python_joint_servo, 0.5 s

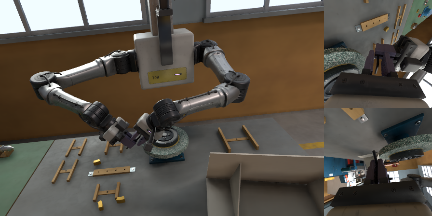R joints 89 66 -101 118 101 -37 -25, 485 -215 127, 27 65 -71, -92 38 0, 5. L joints 81 3 -85 75 113 -60 -139, 496 -188 151, -27 -65 -71, -26 -66 71, 22. Torso joints 280. Base. Camera 1127 -141 627, -87 8 -49, 14 99 -9
right.servo_j([1.551, 1.152, -1.754, 2.063, 1.771, -0.652, -0.429])
right.gripper.move(0.005)
left.servo_j([1.422, 0.055, -1.480, 1.317, 1.974, -1.045, -2.419])
left.gripper.move(0.022)
torso.move(0.280)
base.move(0.000, 0.000, 0.000)

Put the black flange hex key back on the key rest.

right.gripper.move(0.019)
left.gripper.move(0.000)
